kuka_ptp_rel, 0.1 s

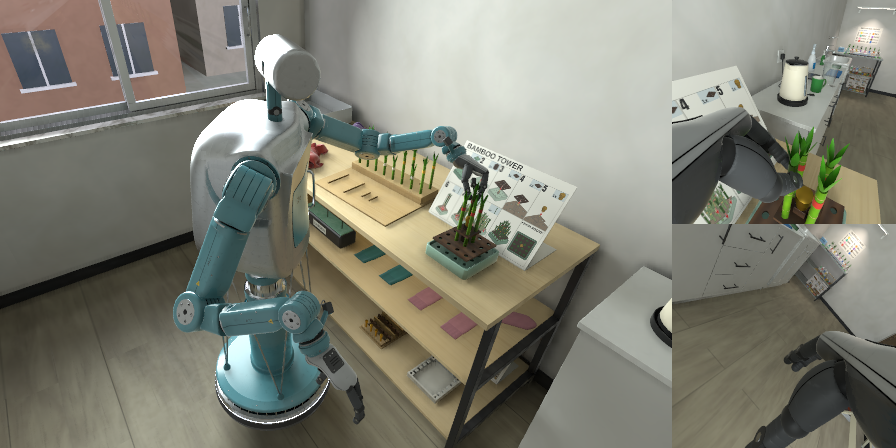R joints -18 27 38 129 25 -83 23, 324 -502 58, 0 -1 -100, 82 -58 0, 96, tips 15 -12 123, 21 106 124, 4 106 125. L joints 63 30 -35 78 67 -60 40, 655 135 222, -1 -71 -70, -100 0 1, 1, tips 16 -35 124, 16 -56 125, 6 -45 63. Torso joints 296. Base. Camera 372 -1024 879, -10 81 -57, 99 14 2

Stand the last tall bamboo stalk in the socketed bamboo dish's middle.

L: PTP_REL {A1 -0.38, A2 0.00, A3 0.01, A4 -0.09, A5 -0.01, A6 0.33, A7 -0.29}
L: GRIP(0.0)
